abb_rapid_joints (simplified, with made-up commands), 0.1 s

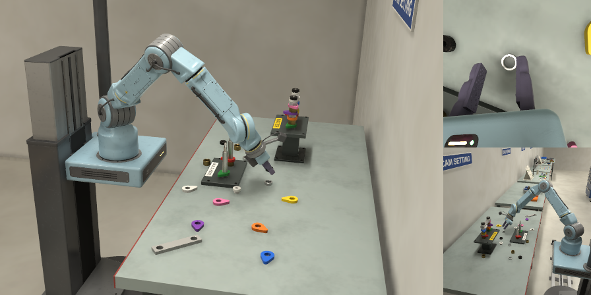R joints 42 45 29 100 20 22 96, 645 -148 60, 50 29 -82, 51 -86 1, 41. Torso joints 511. Base. Camera 790 -1773 783, -17 91 -37, 98 20 2
MoveAbsJ [41.9,45.4,28.7,100.0,20.1,21.5,96.4], v10, fine, tool0;
g_MoveTo 41.2;
Set_torso [510.7];
Set_base [0.0,0.0,0.0];

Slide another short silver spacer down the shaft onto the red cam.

MoveAbsJ [42.1,46.4,29.0,100.2,20.5,20.3,96.0], v40, fine, tool0;
